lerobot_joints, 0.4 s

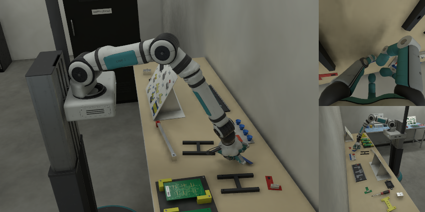R joints 20 67 83 54 27 -109, 687 -123 28, 32 28 -90, 68 59 43, 20, tips 0 0 146, 25 -8 108, 15 22 109, -16 22 108, -25 -8 108. Torso joints 871. Base. Camera 253 -1221 977, 8 86 -50, 99 -12 -5
{"j1.pos": 19.5, "j2.pos": 67.5, "j3.pos": 82.5, "j4.pos": 54.4, "j5.pos": 27.2, "j6.pos": -109.2, "grip.pos": 13, "thumb_x.pos": 0.0, "thumb_y.pos": 0.3, "thumb_z.pos": 146.5, "index_x.pos": 25.5, "index_y.pos": -8.1, "index_z.pos": 108.3, "middle_x.pos": 15.4, "middle_y.pos": 22.0, "middle_z.pos": 108.7, "ring_x.pos": -15.7, "ring_y.pos": 22.1, "ring_z.pos": 108.3, "little_x.pos": -25.4, "little_y.pos": -8.2, "little_z.pos": 108.0, "t1.pos": 870.7, "forward.pos": 0.0, "left.pos": 0.0, "turn_left.pos": 0.0}

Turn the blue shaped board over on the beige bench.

{"j1.pos": 18.0, "j2.pos": 65.8, "j3.pos": 82.1, "j4.pos": 51.4, "j5.pos": 27.9, "j6.pos": -104.4, "grip.pos": 13, "thumb_x.pos": 0.0, "thumb_y.pos": -0.3, "thumb_z.pos": 146.5, "index_x.pos": 25.6, "index_y.pos": -8.2, "index_z.pos": 108.7, "middle_x.pos": 15.6, "middle_y.pos": 22.2, "middle_z.pos": 109.1, "ring_x.pos": -15.8, "ring_y.pos": 22.2, "ring_z.pos": 108.2, "little_x.pos": -25.4, "little_y.pos": -8.5, "little_z.pos": 107.9, "t1.pos": 870.7, "forward.pos": 0.2, "left.pos": -0.2, "turn_left.pos": 0.0}
